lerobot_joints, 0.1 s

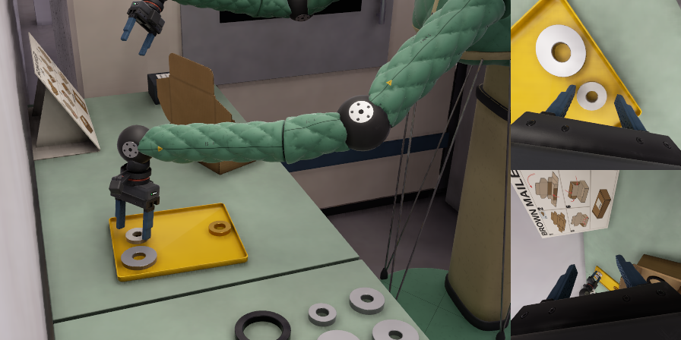R joints 41 40 -29 82 77 -65 67, 957 -336 280, 45 57 -68, -60 -37 -71, 71. L joints 50 23 -50 54 39 -79 68, 983 305 30, 12 12 -99, 72 -69 0, 72. Torso joints 885. Base. Camera 928 1638 875, -15 -87 -47, -99 17 1
{"right_j1.pos": 40.7, "right_j2.pos": 39.6, "right_j3.pos": -29.4, "right_j4.pos": 82.3, "right_j5.pos": 76.8, "right_j6.pos": -65.2, "right_j7.pos": 67.0, "right_grip.pos": 65, "left_j1.pos": 49.7, "left_j2.pos": 22.8, "left_j3.pos": -49.9, "left_j4.pos": 54.0, "left_j5.pos": 39.3, "left_j6.pos": -79.5, "left_j7.pos": 67.8, "left_grip.pos": 65, "t1.pos": 885.5, "forward.pos": 0.0, "left.pos": 0.0, "turn_left.pos": 0.0}

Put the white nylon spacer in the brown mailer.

{"right_j1.pos": 40.7, "right_j2.pos": 39.7, "right_j3.pos": -29.4, "right_j4.pos": 82.5, "right_j5.pos": 76.8, "right_j6.pos": -65.2, "right_j7.pos": 67.2, "right_grip.pos": 65, "left_j1.pos": 49.4, "left_j2.pos": 22.4, "left_j3.pos": -50.0, "left_j4.pos": 53.0, "left_j5.pos": 38.9, "left_j6.pos": -78.3, "left_j7.pos": 67.5, "left_grip.pos": 65, "t1.pos": 885.6, "forward.pos": 0.0, "left.pos": 0.0, "turn_left.pos": 0.0}
